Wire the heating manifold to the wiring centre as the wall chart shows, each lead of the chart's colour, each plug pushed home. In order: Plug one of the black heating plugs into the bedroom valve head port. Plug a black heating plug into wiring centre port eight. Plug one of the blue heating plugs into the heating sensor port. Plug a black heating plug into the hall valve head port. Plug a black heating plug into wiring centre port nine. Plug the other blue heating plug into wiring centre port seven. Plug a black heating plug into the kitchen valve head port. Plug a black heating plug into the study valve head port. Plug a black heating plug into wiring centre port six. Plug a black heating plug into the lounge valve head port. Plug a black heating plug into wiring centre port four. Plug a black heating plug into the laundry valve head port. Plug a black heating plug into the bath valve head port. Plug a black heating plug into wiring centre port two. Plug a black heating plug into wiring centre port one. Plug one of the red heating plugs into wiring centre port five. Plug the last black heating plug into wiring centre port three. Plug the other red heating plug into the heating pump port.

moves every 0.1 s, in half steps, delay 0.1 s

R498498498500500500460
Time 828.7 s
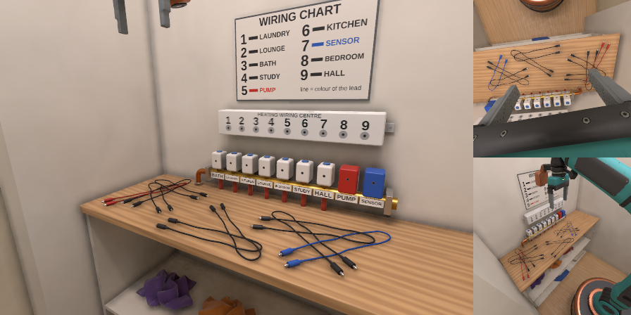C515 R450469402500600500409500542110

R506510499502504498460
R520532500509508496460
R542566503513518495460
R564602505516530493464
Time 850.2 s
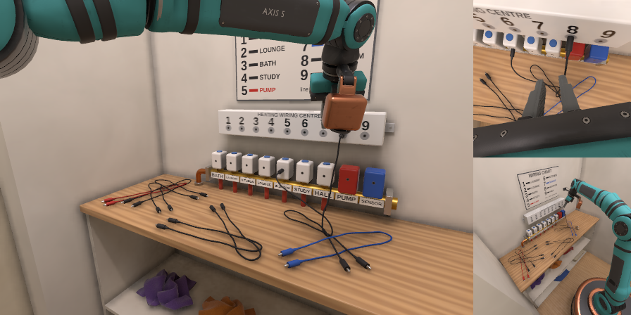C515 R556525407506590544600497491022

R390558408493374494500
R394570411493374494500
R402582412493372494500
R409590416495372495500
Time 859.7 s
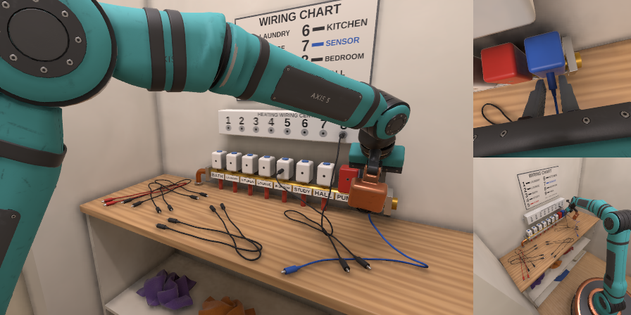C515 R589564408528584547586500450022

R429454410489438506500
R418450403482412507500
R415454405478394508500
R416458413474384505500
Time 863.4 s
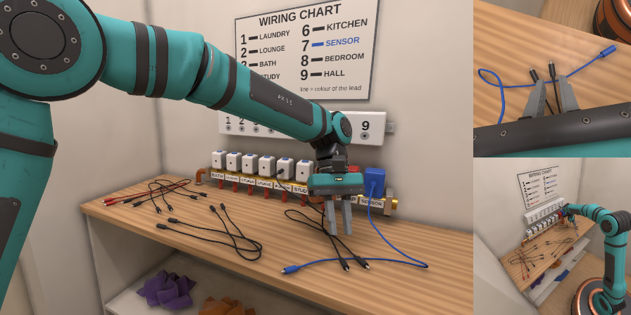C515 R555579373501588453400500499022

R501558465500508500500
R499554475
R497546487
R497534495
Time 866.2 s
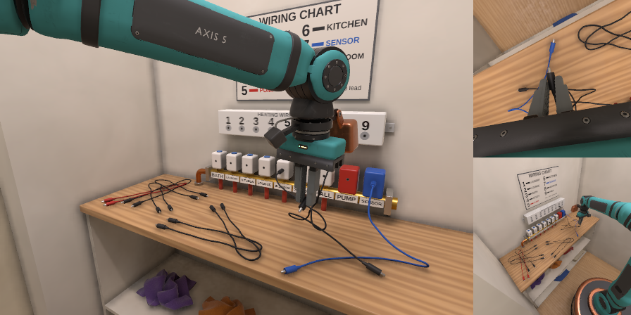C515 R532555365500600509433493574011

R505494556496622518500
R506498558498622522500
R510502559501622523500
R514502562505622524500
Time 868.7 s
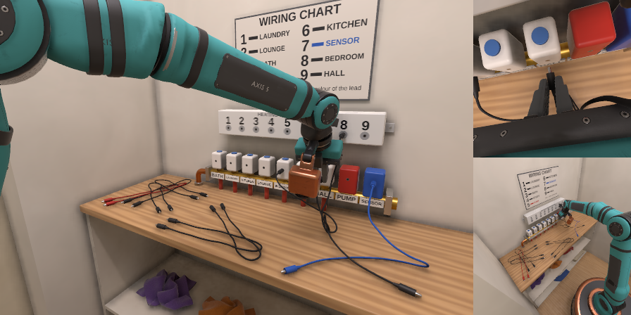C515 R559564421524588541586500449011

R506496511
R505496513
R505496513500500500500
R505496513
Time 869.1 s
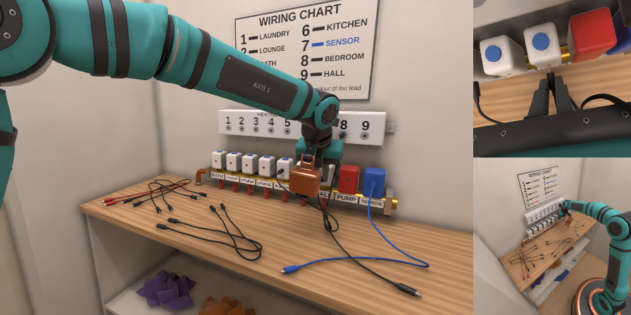C515 R559564423525588541586500449011

R505496513
R505496513
R507496516
R507498516
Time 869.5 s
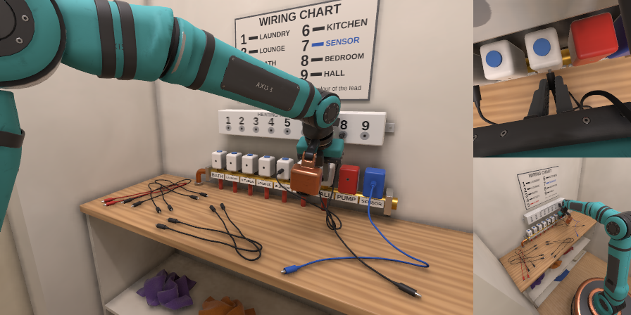C515 R560564424524588540586500449011

hold
R504498509
R500498502
hold
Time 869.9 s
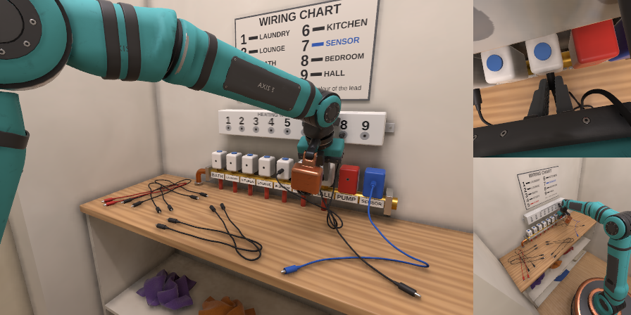C515 R561564425524588540586500449011

hold
hold
R498496500500500500500
hold
hold
hold
R498496500
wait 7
R498496500500500500511
hold
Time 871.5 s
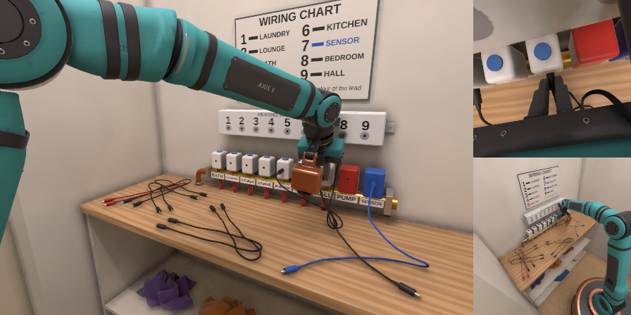C515 R561564425524588540586500449011

hold
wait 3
R486488481500496498500
R472476457500490498500
R451460420496470499500
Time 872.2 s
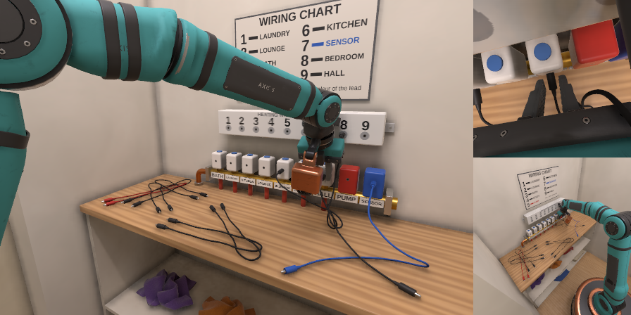C515 R561564425523588540586500449022

R433448388489446502500
R425446368483418503500
R423448360481398502500
R432454363480384500500
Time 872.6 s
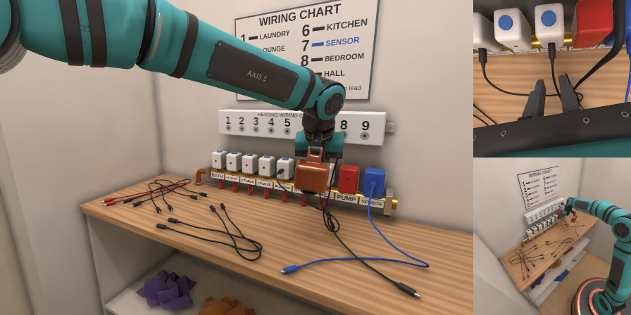C515 R554559414517589541593499463022

R443462372480378500500
R455468380482374498500
R466476389482374498500
R473480394482374496500
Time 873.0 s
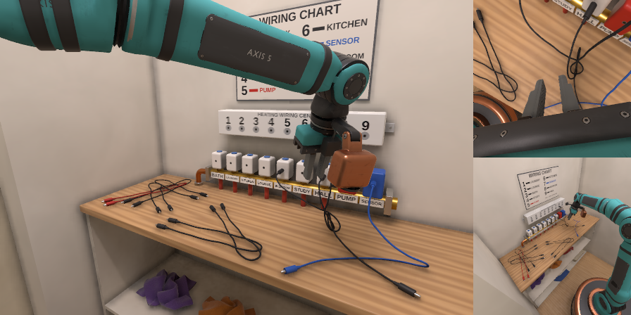C515 R544552392492594533596498529022

R480484400483374494500
R485486403485374493500
R489490406486374491500
R492492409488374489500
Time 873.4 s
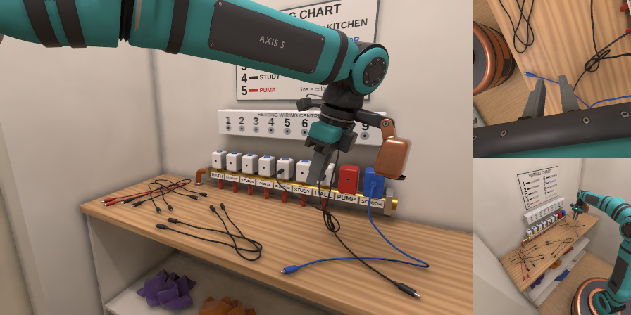C515 R540550379480596518565499576022

R495496413490374488500
R499498416493374486500
R502502419495374487500
R504504421499374487500
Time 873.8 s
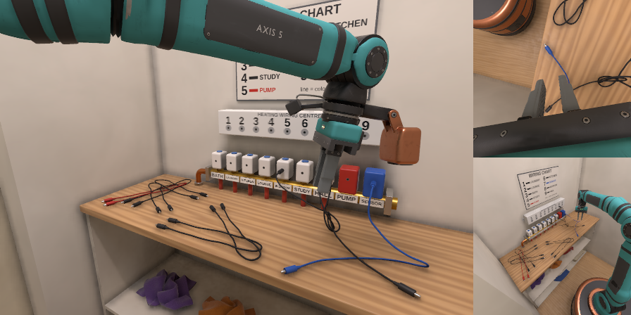C515 R540549364481598497497503600022

R508506424499374487500
R513512429500374490500
R520516435500374492500
R528524443496374497500
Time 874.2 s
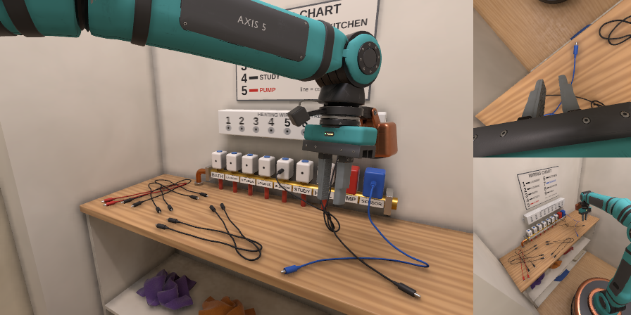C515 R541551352493599487437506577022

R538532453494374501500
R554542468485376503500
R570554486476378505500
R592568509465384503500
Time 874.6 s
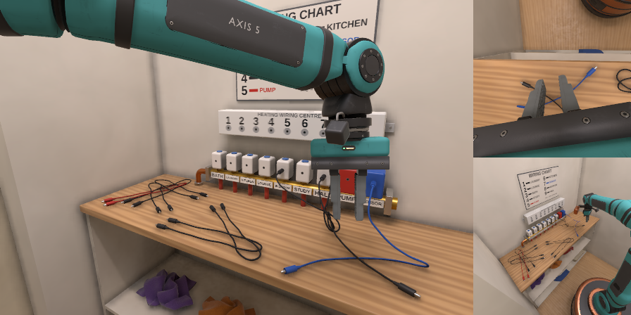C515 R545554345503599485405507530022

R610580531455390501500
R615588546452406496500
R606588552457424493500
R580578547469448492500
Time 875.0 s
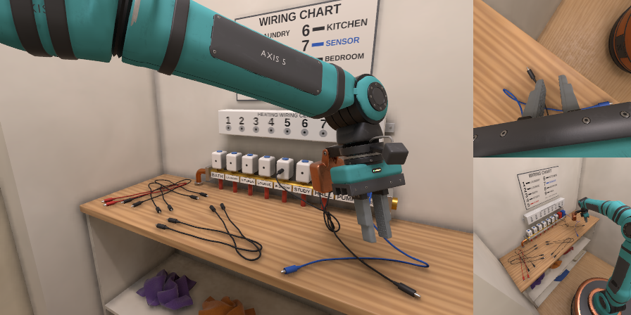C515 R561567347516594470407504463022

R553562540481468492500
R528540524
hold
hold
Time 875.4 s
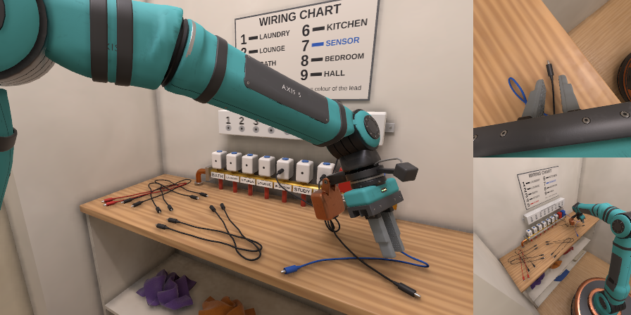C515 R572577353526589462417500444022

R500500502
R500498500500500500500
hold
R500500498
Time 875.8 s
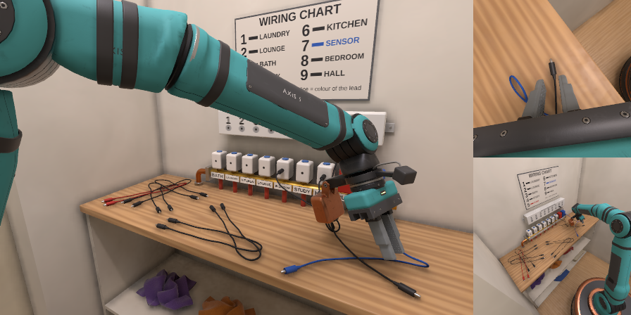C515 R573579354527588462418500442022

R507514485
R516532473500502500500
R519548465
R519556469
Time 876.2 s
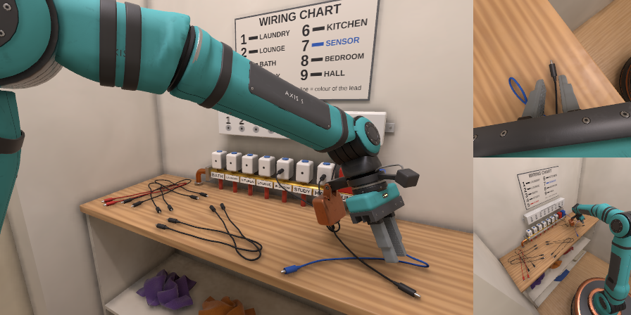C515 R574581353527588462418500442022

R510554480
R504548489
R501534496
R498522498
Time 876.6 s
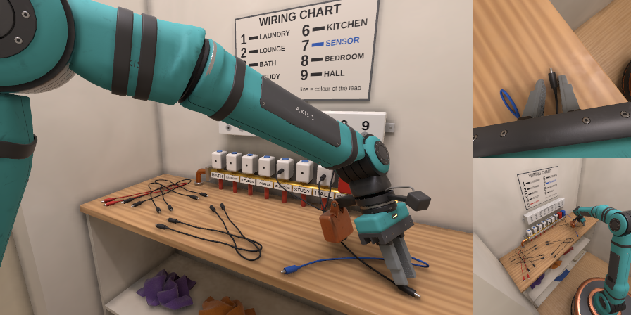C515 R576589349527588462418500443022

hold
R498504500
R498500500
hold
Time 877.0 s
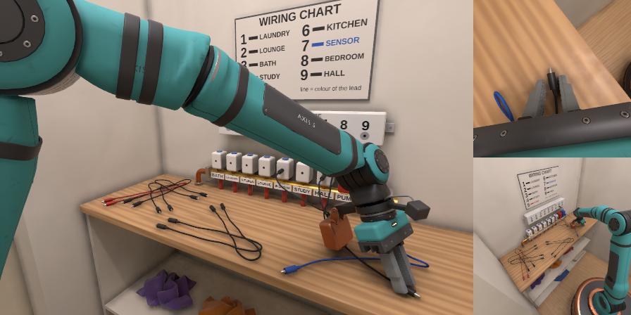C515 R576592349527588462418500443022

hold
hold
R498496500500500500478
hold
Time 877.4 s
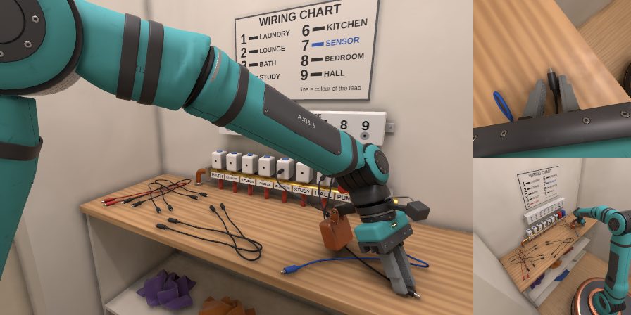C515 R576593349527588462418500443022

hold
hold
R495484495500502498500
R488462489504504499500
R472428476512512500500
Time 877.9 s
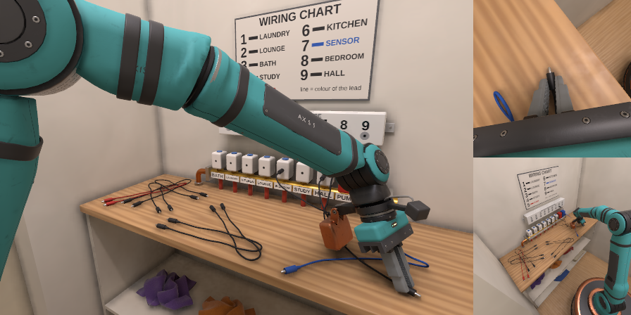C515 R576593349527588461418500443012

R451394461524524503500
R431370447536542503500
R414354439545560501500
R414354450546580497500
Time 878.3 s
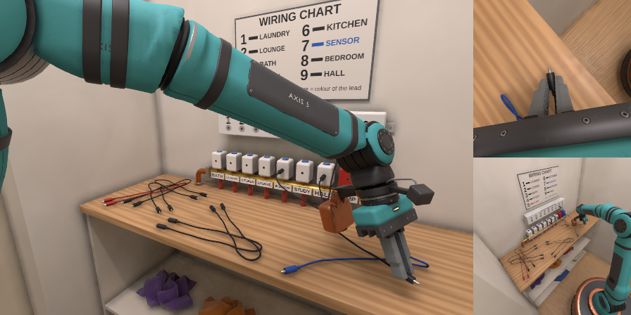C515 R571580344523592467413505452012

R425360468538596494500
R444378495526610491500
R464396517514618493500
R482414537503624496500
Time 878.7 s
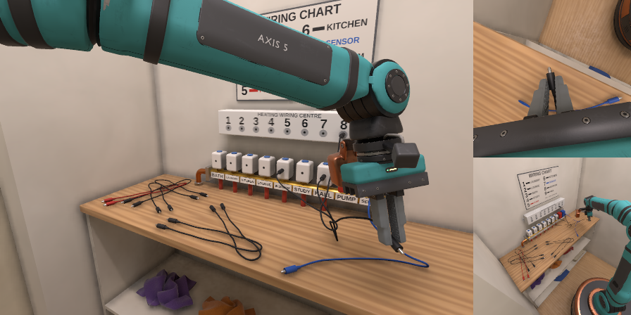C515 R560561338515597480401513489012

R496426550496626499500
R504436560493628505500
R509444567492628509500
R511450574491628513500
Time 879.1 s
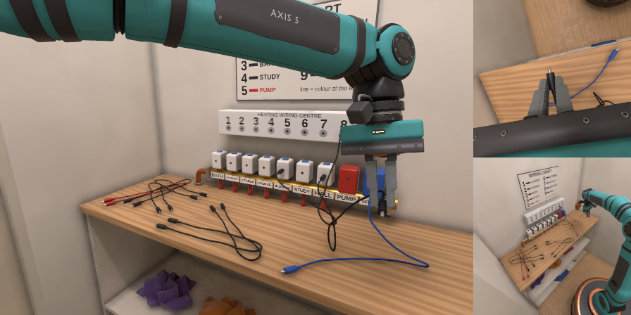C515 R558547345501597476419515557012

R515454577495628515500
R518456581496628518500
R520458582501628516500
R522460582505626517500
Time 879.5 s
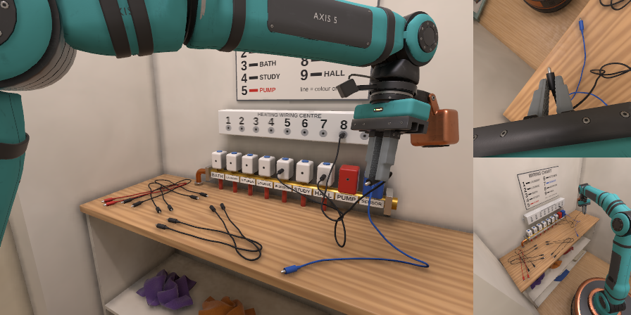C515 R560540356479596480472513595012

R521464584507626514500
R521464584512626513500
R523466586513628509500
R523468586515628507500
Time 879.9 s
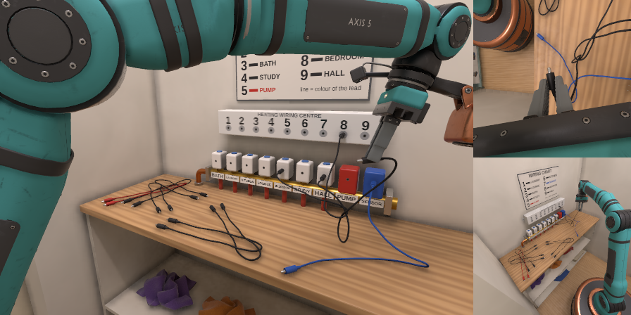C515 R564535369465594502535511593012

R525472589516628503500
R527476589515628499500
R528480590515628497500
R530484590513628495500
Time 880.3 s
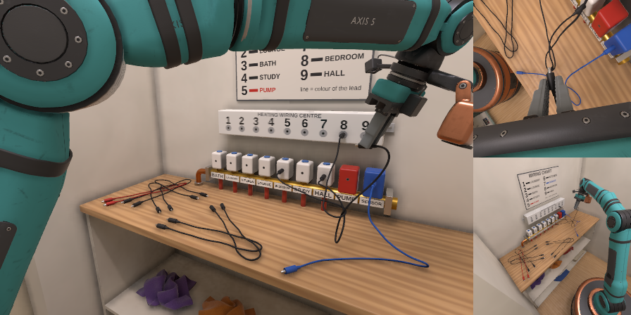C515 R568531382474592530585507552012

R532492592512628492500
R534498595510622490500
R537508597509612487500
R538512594506590489500
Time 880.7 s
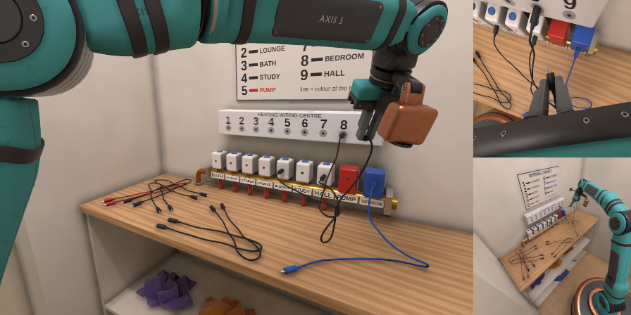C515 R573530396501590543599504489012

R536516581506562491500
R528516561503536495500
R517510536
hold
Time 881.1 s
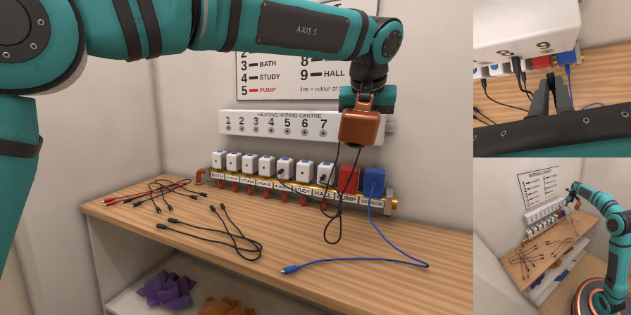C515 R579533409522589541588501452012

hold
hold
hold
hold
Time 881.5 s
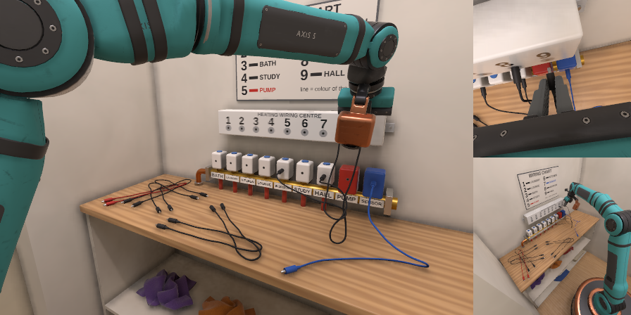C515 R580533411524588540586500449012

hold
hold
R498496500
R501496504500500498500
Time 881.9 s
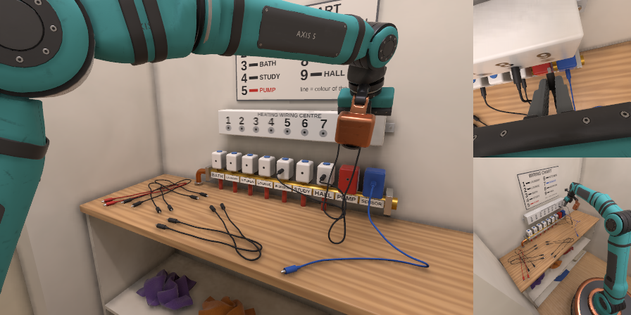C515 R580533411524588540586500449012

R502494509
R506496511502500498500
R505496513
R505496513
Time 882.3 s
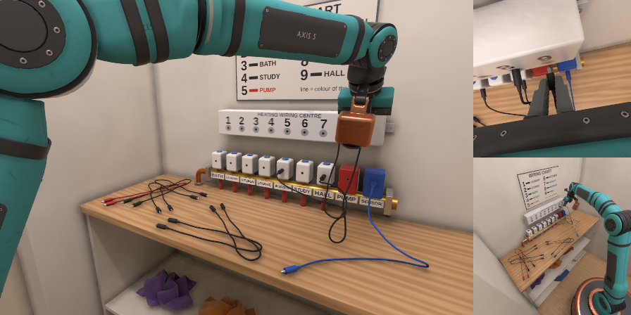C515 R581533412524588541586500449012

R505496513
R505496513
R505496513
R507496516
